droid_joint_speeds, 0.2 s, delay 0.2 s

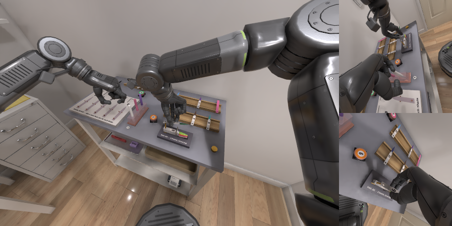R joints 130 13 -115 99 105 -93 105, 434 -72 102, -39 -9 -92, 76 -59 -27, 10, tips 15 34 125, 24 59 126, 7 60 126, -10 40 63, -21 39 57. L joints 99 42 -75 80 121 -82 -54, 523 156 139, 0 -6 -100, 6 100 -6, 13, tips 17 -27 106, 18 -67 107, 7 -43 74, -9 -40 66, -21 -39 59. Torso joints 210. Base. Head -8 38. Camera 142 -11 448, 70 -11 -71, -14 -99 2

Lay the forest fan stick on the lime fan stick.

[-0.03, -0.01, -0.02, 0.00, 0.00, 0.01, 0.05, 1.00, 0.000, 0.000, 0.000, 0.000, 0.000, 0.000, 0.000, 0.000, 0.000, 0.000, 0.000, 0.000, 0.000, 0.000, 0.000, 0.00, 0.00, 0.00, 0.00, 0.00, 0.00, 0.00, 0.87, 0.000, 0.000, 0.000, 0.000, 0.000, 0.000, 0.000, 0.000, 0.000, 0.000, 0.000, 0.000, 0.000, 0.000, 0.000, 0.000, 0.000, 0.000, 0.00, 0.00, 0.00]
